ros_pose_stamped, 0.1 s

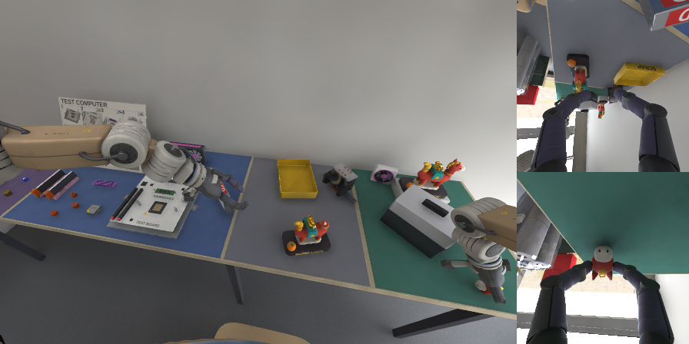R 384 -598 34, -9 -64 -77, 99 -15 0, 26, tips 0 -22 145, 0 21 146. L 441 126 201, 31 -59 -74, 89 45 2, 34, tips 0 26 146, 0 -25 146. Base. Camera 98 14 659, 69 13 -71, 18 -98 0
right_pose: {position: {x: 0.3843, y: -0.5985, z: 0.0339}, orientation: {x: 0.711, y: 0.614, z: -0.259, w: 0.223}}
right_gripper: {position: 0.0259}
right_thumb: {thumb_x: 0.0000, thumb_y: -0.0219, thumb_z: 0.1451}
right_index: {index_x: 0.0000, index_y: 0.0206, index_z: 0.1459}
left_pose: {position: {x: 0.4415, y: 0.1261, z: 0.2008}, orientation: {x: 0.494, y: 0.792, z: -0.183, w: 0.308}}
left_gripper: {position: 0.0344}
left_thumb: {thumb_x: 0.0000, thumb_y: 0.0255, thumb_z: 0.1460}
left_index: {index_x: 0.0000, index_y: -0.0254, index_z: 0.1465}
base: {forward: 0.0000, left: 0.0000, turn_left: 0.000}

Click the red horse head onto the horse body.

right_pose: {position: {x: 0.3849, y: -0.5972, z: 0.0398}, orientation: {x: 0.705, y: 0.621, z: -0.258, w: 0.225}}
right_gripper: {position: 0.0109}
right_thumb: {thumb_x: 0.0000, thumb_y: 0.0026, thumb_z: 0.1354}
right_index: {index_x: 0.0000, index_y: -0.0132, index_z: 0.1292}
left_pose: {position: {x: 0.4415, y: 0.1260, z: 0.2008}, orientation: {x: 0.494, y: 0.792, z: -0.183, w: 0.309}}
left_gripper: {position: 0.0345}
left_thumb: {thumb_x: 0.0000, thumb_y: 0.0262, thumb_z: 0.1462}
left_index: {index_x: 0.0000, index_y: -0.0256, index_z: 0.1464}
